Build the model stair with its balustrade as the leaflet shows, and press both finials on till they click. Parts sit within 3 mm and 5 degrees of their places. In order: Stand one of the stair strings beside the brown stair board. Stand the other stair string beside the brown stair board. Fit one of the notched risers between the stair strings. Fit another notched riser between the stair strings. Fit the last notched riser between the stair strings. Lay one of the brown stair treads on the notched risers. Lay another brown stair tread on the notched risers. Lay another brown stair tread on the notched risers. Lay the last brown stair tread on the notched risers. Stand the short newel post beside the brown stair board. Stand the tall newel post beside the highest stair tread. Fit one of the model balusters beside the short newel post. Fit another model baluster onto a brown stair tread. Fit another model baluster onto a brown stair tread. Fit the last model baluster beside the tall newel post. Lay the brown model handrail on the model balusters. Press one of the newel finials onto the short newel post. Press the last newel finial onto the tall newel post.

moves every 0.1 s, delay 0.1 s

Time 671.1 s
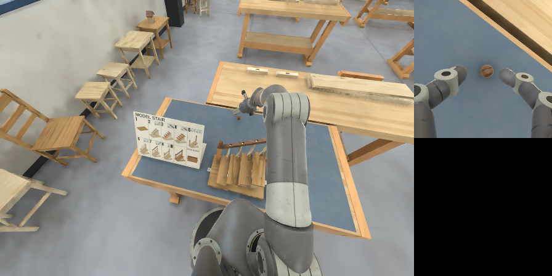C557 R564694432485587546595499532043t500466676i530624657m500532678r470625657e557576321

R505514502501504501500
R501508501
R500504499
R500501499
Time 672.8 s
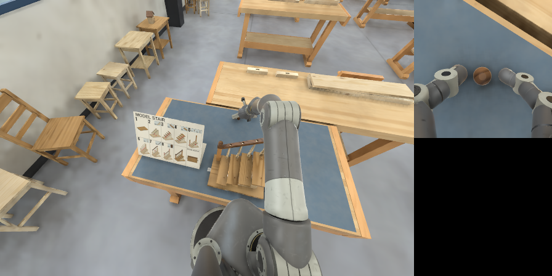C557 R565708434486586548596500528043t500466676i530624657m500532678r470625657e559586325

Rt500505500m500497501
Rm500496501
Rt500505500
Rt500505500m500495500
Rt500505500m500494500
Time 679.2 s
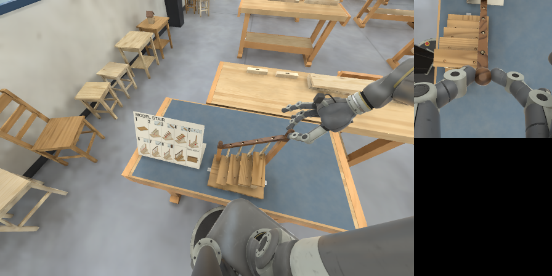C557 R584611331451586512524500597018t500478675i530594676m500519677r470594676e562522247

R500502500
hold
hold
hold
R500502500
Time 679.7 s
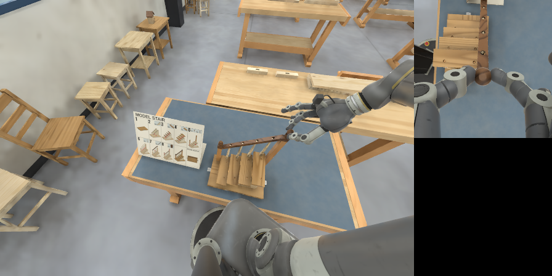C557 R584612331451586512524500597018t500478675i530594676m500519677r470594676e562522247

R500504500500499500500
R500504500
R500504499
R500504499
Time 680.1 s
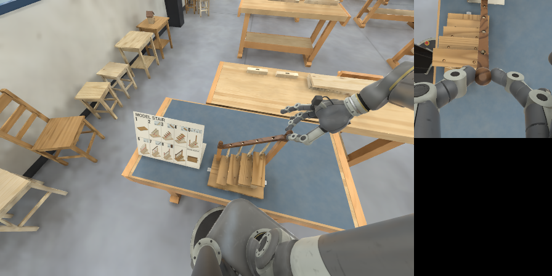C557 R584614331451586512523500597018t500478675i530594676m500519677r470594676e562522247

R500503499
R500503500
R500502500
hold
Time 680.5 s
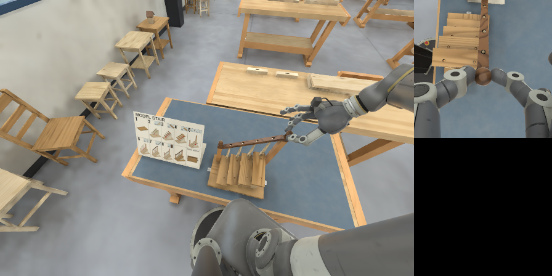C557 R584614331451586512523500597018t500478675i530594676m500520677r470594676e562522248

hold
R500500500
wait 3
Rt500517493m500474489
Rt500503499m500495499
Rt500499500m500501500
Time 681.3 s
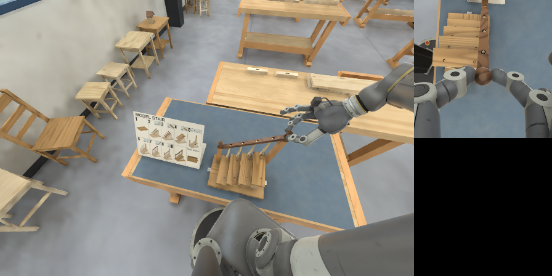C557 R584614331451586512523500597019t500478675i530594676m500520678r470594676e562522248

Rt500497500m500502500
Rt500496500m500502499
Rt500494500i500506498m500505500r500506498
Rt500489500i500518491m500511500r500518491
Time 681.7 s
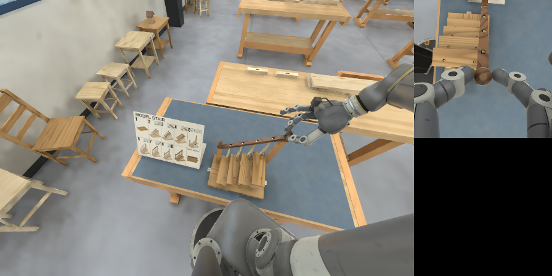C557 R584614331451586512523500597026t500474675i530595676m500524678r470595676e562522248

Rt500491500i500520489m500509500r500518490
Ri500518488r500516490
Ri500514489r500515489
Ri500510492r500512491
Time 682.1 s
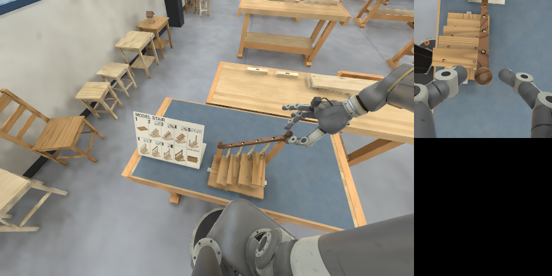C557 R584614331451586512523500597044t500465675i530618663m500532678r470616664e562522248

hold
Ri500503497r500504497
hold
Ri500501499
R500499500
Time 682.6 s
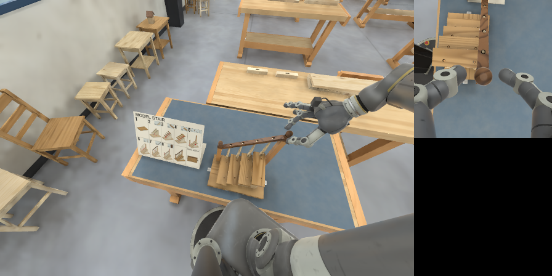C557 R584614331451586512523500597044t500465675i530624657m500533678r470624658e562522248

R500497500
R500493500r500502498
R500485500
R499479497
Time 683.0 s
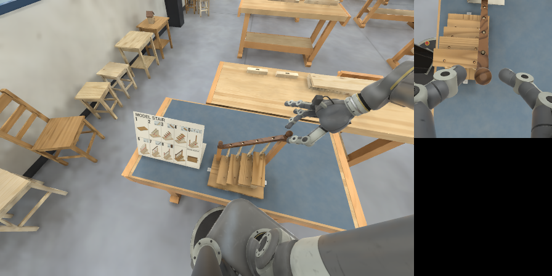C557 R584611331451586512523500597044t500465675i530624657m500533678r470623659e561522247

R497477492
R494478483
R489481472
R485484462
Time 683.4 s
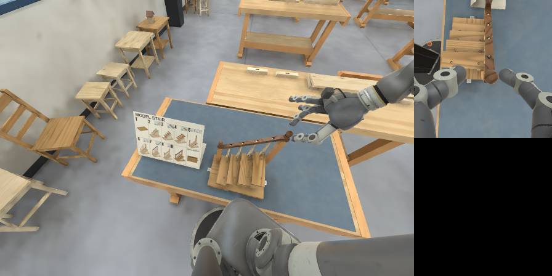C557 R581601323451587512523499597044t500465675i530624657m500533678r470623659e555520238

R483486457
R483489457
R485491459
R488493466
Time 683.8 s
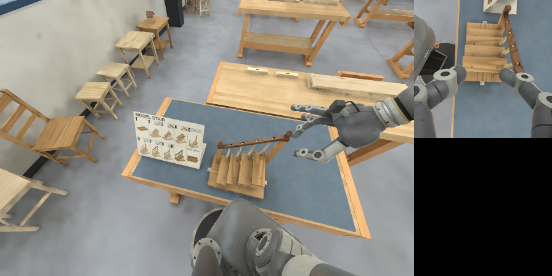C557 R574596305452587513524498597044t500465675i530624657m500533678r470623659e543521223

R491495478
R496498488
R499499496
hold
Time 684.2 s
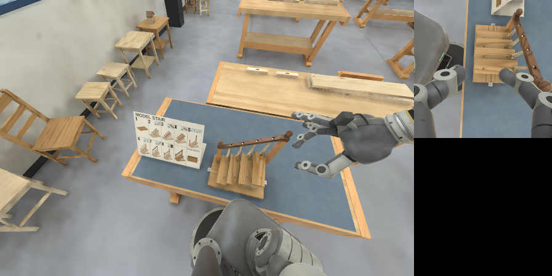C557 R572594298451586513523499597044t500465675i530624657m500533678r470623659e538522218

hold
R500500500499500500500
hold
hold
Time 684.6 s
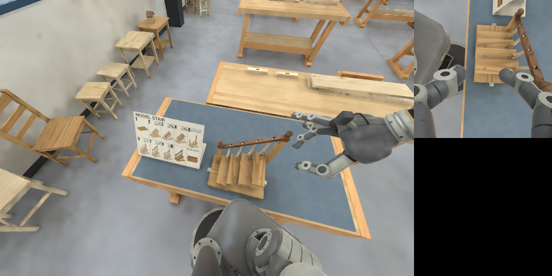C557 R572594298451587512523500597044t500465675i530624657m500533678r470623659e539522218

hold
hold
hold
hold
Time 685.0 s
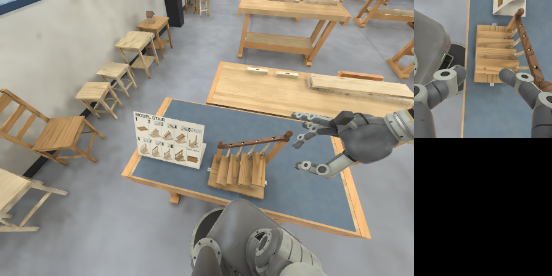C557 R572594298451587512523500597044t500465675i530624657m500533678r470623659e539522218

hold
hold
hold
hold
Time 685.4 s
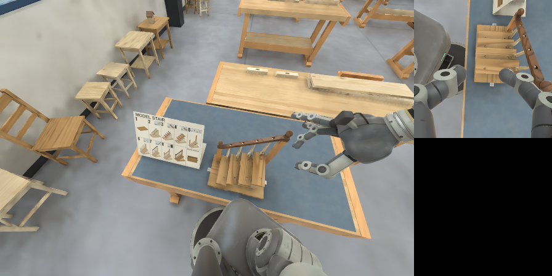C557 R572594298451587512523500597044t500465675i530624657m500533678r470623659e539522218

done
